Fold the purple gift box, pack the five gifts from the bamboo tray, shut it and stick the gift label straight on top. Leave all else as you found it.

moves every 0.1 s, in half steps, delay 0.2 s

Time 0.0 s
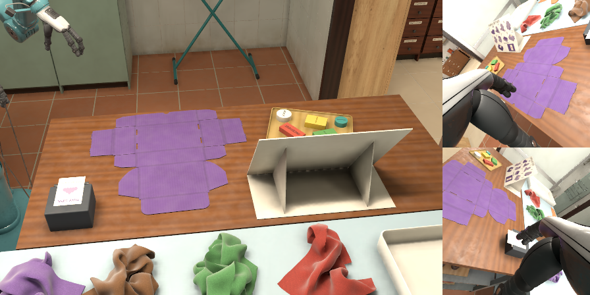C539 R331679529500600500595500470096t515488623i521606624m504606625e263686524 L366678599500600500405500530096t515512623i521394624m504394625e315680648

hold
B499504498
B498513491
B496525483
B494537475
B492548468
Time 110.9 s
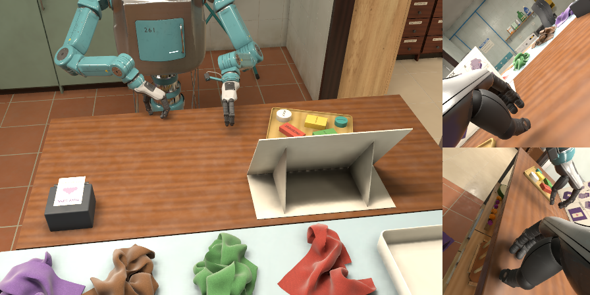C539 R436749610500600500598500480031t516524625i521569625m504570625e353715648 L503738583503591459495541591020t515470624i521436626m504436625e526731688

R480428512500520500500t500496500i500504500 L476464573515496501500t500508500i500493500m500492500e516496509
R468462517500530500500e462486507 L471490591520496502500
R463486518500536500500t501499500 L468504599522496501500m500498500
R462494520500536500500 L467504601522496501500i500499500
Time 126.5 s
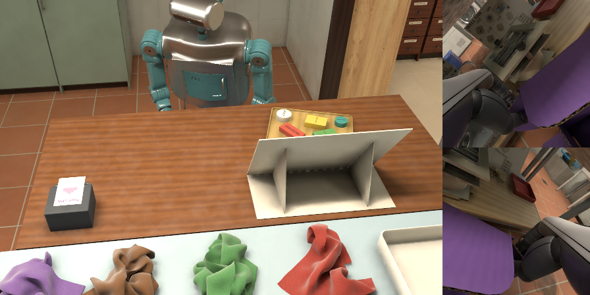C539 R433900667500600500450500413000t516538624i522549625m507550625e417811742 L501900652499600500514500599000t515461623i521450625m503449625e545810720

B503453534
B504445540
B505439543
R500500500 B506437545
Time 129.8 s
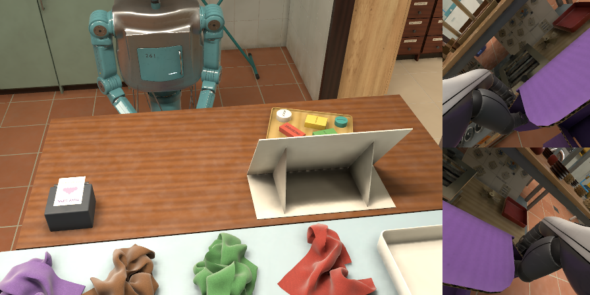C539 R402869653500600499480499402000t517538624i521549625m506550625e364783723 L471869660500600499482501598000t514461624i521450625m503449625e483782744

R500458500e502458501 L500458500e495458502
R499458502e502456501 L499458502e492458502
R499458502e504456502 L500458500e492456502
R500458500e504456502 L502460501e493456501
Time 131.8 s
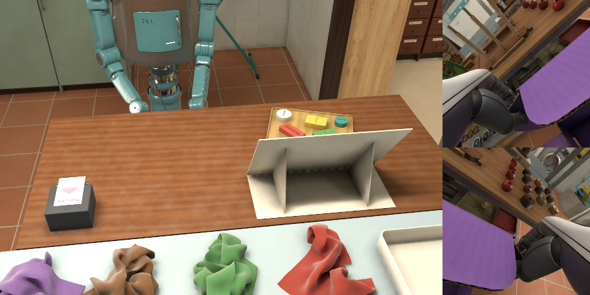C539 R402841654500600500480500402000t516538624i521550625m503550625e368751723 L471841661500600500482500598000t514461624i521450625m503449625e476751744

Re474496472
Re468494462 Lm503512493
Re470492459
Re473490458 Lm502511494
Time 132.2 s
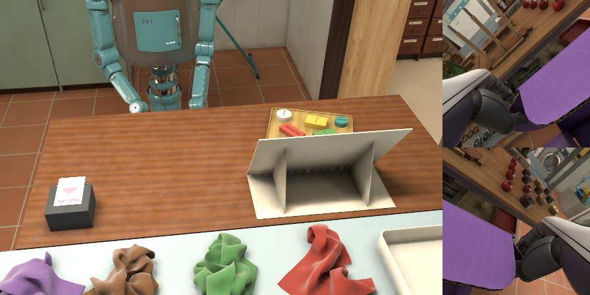C539 R402841654499600500480500402000t517538624i522550626m504551625e365751721 L471841661500600500482500598000t514461624i520450625m502449625e476751744

Re477488455 Lm498507497
Re480486453
R500500500e485484453 Lm499508496
R500500500503500499500e488482455 Lm500510495
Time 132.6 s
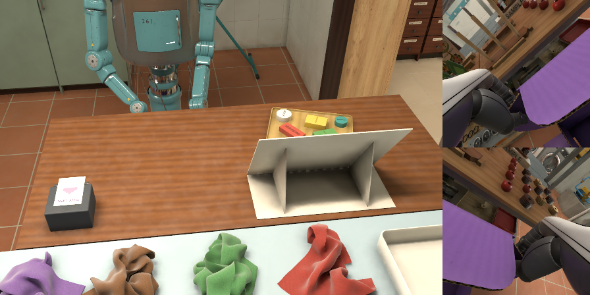C539 R402841653499600500480499402000t517538624i522550626m504551625e359748710 L471841660500600499482500598000t514461624i520450625m505449625e476751744

Re493482455
Re497480455
Re502480455
Re506478455
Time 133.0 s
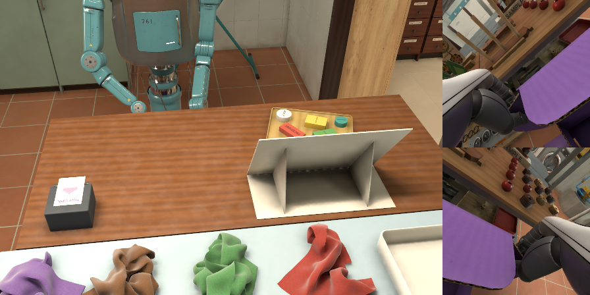C539 R402841654500600500480500402000t517538624i522550626m504551625e357744700 L471841661500600499482500598000t514461623i520450625m504449625e476751744

Re510478457
R502498501e514476458
Re518476460
R500494500t504529485m501491495e518474460 L501494498
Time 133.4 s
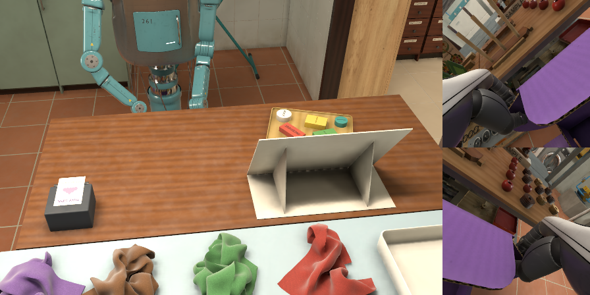C539 R402841653500600500480500402000t517538624i522550626m504551625e359740692 L471841661500600499482500598000t514461623i520450625m504449625e476751744

R499460493e489464453 L502458492e524504518
R501416487e457452449 L502416488e553504532
R500392484m500489494e443446450 L502394488e571502528
R501388485e447444455 L501390489e577500513
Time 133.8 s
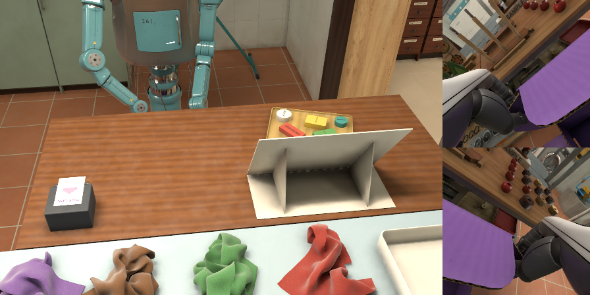C539 R402835653500600500480500402000t517538623i522550626m505551625e357732682 L472835659500600499482501598000t514461623i520450625m504449625e481752747

R501388485e453446461 L501388487e580496496
R501386482e459444466 L501388485e570492484
R501386482m500490495e465444469 L503388486e546492482
R502388483e470444472 L503388486e524496481
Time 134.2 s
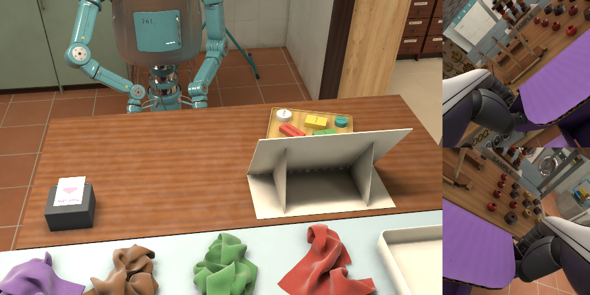C539 R403812650500600500480500402000t516538623i522550625m504551625e347721674 L472812656500600499482501598000t514461623i520450625m504449625e497751747

R501388485e472446476 L503388486
R501386485m502493497e476444478 L504388484
R501388482e479444480 L504388484
R501388482e483444481 L504388484
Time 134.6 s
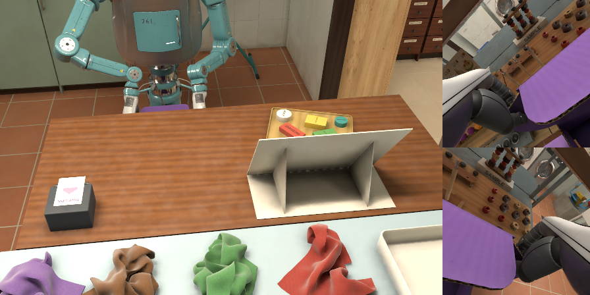C539 R403789647500600500480500402000t516538624i521550625m502550625e341709668 L472789654499600499482501598000t514461623i520450625m504449625e500750743

R501388482m501491495e485444482 L504388484e508488436
R502388480e488442484 L505388482e508484427
R503390479e492442486 L505388478e501480419
R502390476e493442487 L506388476e512468408
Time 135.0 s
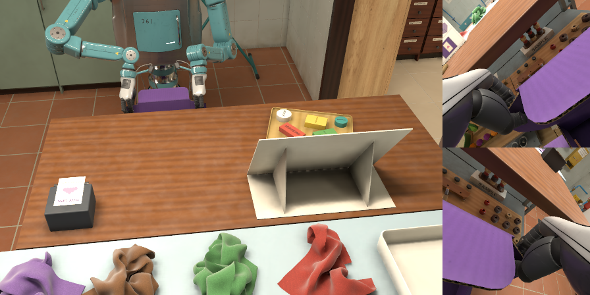C539 R403765643500600500480500402000t516538623i522550625m503551626e337697665 L472765651499600499482501598000t514461623i520450625m504449625e501748731

R501390473e494442490 L506390473t505471486i499520490m500510494e515458403
R502392471e498442492 L506392473e520446401
R501400473e499446493 L504396472e545426401
R502410476e503452495 L506406473m502511494e588394407
